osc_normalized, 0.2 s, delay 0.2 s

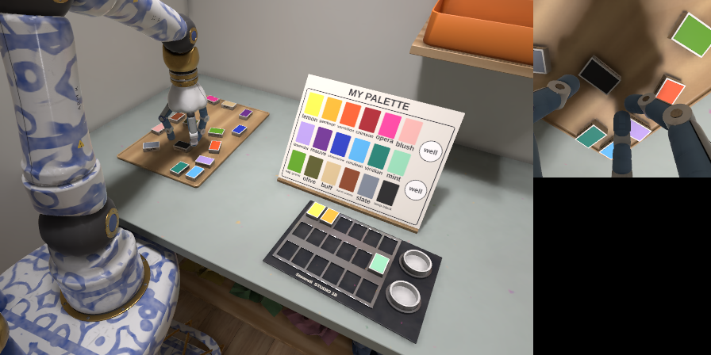R 418 15 49, 1 -1 -100, 17 -99 1, 35, tips 0 -54 147, 10 6 147, -10 6 146. Base. Camera -199 -407 540, 72 26 -64, 37 -93 4

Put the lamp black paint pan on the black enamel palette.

[0.002, 0.001, -0.002, 0.005, -0.009, -0.025, 0.50, 0.000, 0.000, 0.000, 0.000, 0.000, 0.000, 0.000, 0.000, 0.000, 0.000, 0.000, 0.000]
